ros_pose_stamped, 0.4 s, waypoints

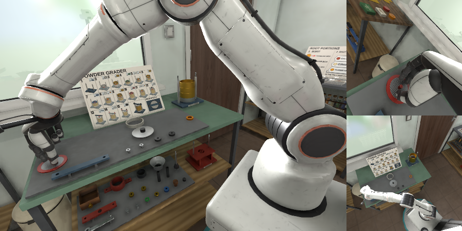R 701 395 37, 2 0 -100, 98 19 2, 28, tips 22 42 176, 34 91 178, 9 92 178, -14 57 94, -30 56 85. Base. Camera 56 403 392, 63 -64 -43, -73 -68 -6
pose: {position: {x: 0.7015, y: 0.3946, z: 0.0373}, orientation: {x: 0.634, y: 0.773, z: 0.007, w: 0.007}}
gripper: {position: 0.0281}
thumb: {thumb_x: 0.0218, thumb_y: 0.0418, thumb_z: 0.1764}
index: {index_x: 0.0336, index_y: 0.0909, index_z: 0.1781}
middle: {middle_x: 0.0088, middle_y: 0.0915, middle_z: 0.1778}
ring: {ring_x: -0.0138, ring_y: 0.0571, ring_z: 0.0940}
little: {little_x: -0.0305, little_y: 0.0560, little_z: 0.0848}
base: {forward: 0.0000, left: 0.0000, turn_left: 0.000}

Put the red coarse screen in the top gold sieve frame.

pose: {position: {x: 0.7018, y: 0.3948, z: 0.0343}, orientation: {x: 0.634, y: 0.773, z: 0.007, w: 0.008}}
gripper: {position: 0.0283}
thumb: {thumb_x: 0.0217, thumb_y: 0.0421, thumb_z: 0.1764}
index: {index_x: 0.0338, index_y: 0.0908, index_z: 0.1783}
middle: {middle_x: 0.0088, middle_y: 0.0916, middle_z: 0.1778}
ring: {ring_x: -0.0139, ring_y: 0.0565, ring_z: 0.0939}
little: {little_x: -0.0302, little_y: 0.0560, little_z: 0.0849}
base: {forward: 0.0001, left: 0.0002, turn_left: 0.000}
